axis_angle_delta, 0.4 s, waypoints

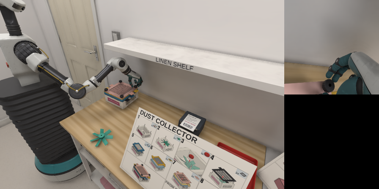R 553 -485 118, 0 0 -100, 94 -34 0, 28, tips 16 26 124, 24 69 125, 6 69 125, -10 40 63, -21 40 57. Base. Camera -14 -1215 647, 55 63 -55, 75 -66 -1

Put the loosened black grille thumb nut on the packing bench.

position: 0.2 0.2 -0.1; rotation: -0.01 0.00 -1.00 40.7; gripper: 1.7; thumb: -0.1 0.6 0.0; index: 0.0 -0.5 0.1; middle: 0.0 -0.5 0.0; ring: 0.0 0.0 0.3; little: 0.0 0.0 0.2
base: 0.0 0.0 0.0
